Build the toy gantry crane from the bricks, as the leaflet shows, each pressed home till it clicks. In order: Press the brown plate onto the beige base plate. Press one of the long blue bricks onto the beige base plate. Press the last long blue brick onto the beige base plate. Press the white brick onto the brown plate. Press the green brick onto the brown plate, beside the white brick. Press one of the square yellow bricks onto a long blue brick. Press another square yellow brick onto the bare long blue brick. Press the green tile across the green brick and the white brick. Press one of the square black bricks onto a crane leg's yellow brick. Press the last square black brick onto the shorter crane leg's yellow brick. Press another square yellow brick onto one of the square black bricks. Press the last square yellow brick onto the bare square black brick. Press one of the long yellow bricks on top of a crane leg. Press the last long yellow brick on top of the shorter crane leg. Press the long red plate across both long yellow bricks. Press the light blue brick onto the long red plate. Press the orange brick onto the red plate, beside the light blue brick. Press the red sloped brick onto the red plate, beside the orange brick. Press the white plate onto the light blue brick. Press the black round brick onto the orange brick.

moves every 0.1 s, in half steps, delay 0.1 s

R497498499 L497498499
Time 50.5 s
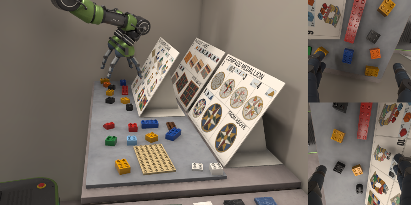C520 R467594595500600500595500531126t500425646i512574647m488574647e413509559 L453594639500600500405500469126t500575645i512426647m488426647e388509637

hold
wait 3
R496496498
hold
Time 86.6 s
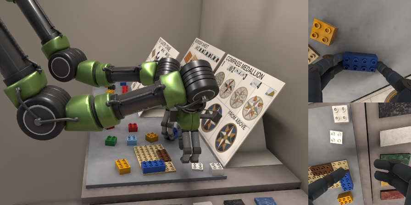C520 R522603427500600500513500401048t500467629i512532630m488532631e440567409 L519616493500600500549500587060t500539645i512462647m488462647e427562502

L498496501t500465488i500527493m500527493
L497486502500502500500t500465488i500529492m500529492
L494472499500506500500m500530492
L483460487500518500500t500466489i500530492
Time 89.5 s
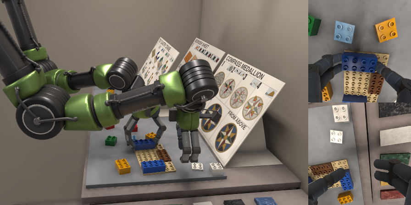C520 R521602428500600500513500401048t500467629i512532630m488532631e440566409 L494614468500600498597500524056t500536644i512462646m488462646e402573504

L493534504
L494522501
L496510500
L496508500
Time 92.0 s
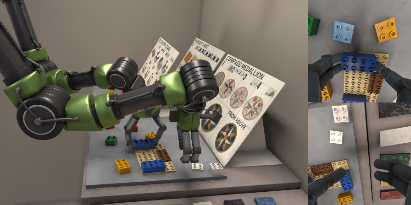C520 R522603427500600500513500401048t500467629i512532630m488532631e440566409 L495614468500600496597501524057t500535644i512461646m488461646e402573505

L497494502
L497492502497500499500
hold
hold
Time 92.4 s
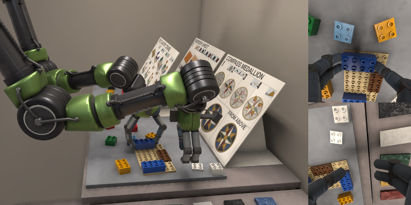C520 R522603427500600500513500401048t500467629i512532630m488532631e440567409 L495613468500600495597501524057t500535644i512461646m488461646e402573505

hold
hold
L500504500503500501500
L500508500506500501500
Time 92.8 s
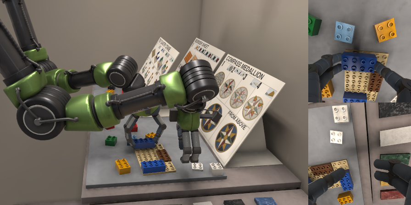C520 R522603427500600500513500401048t500467629i512532630m488532631e440567409 L494613468500600495597501524057t500535644i512461646m488461646e401573505

L497508499
L494508501
L492518503
L492530503
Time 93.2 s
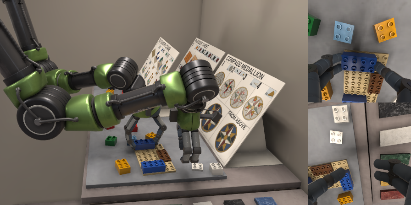C520 R522603427500600500513500401048t500467629i512532630m488532631e440566409 L495614468500600497597501524057t500535644i512461646m488461646e402573504

L492536503
L492536503
L492536503
L493534504
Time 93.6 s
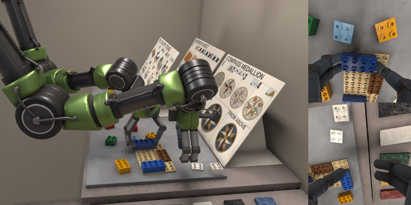C520 R521602428500600500513500401048t500467629i512532630m488532631e440566409 L495615468501600497597500524056t500535644i512462645m488461646e402573505

L495522503
L497510502
L497508502
hold
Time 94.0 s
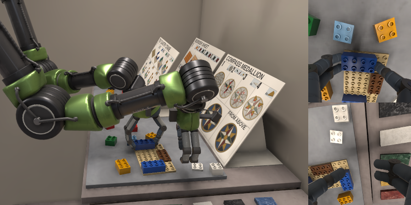C520 R522603427500600500513500401048t500467629i512532630m488532631e440566409 L495614468500600497597501524057t500535644i512461646m488461646e402573504

hold
hold
hold
L494506501497500499500
L494502501
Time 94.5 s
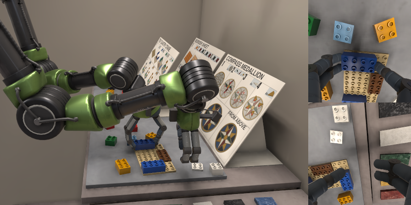C520 R522603427500600500513500401048t500467629i512532630m488532631e440566409 L495614468500600497597501524057t500535644i512461646m488461646e402573504

L495504503
L495508503499500498500
L494518501
L494530501
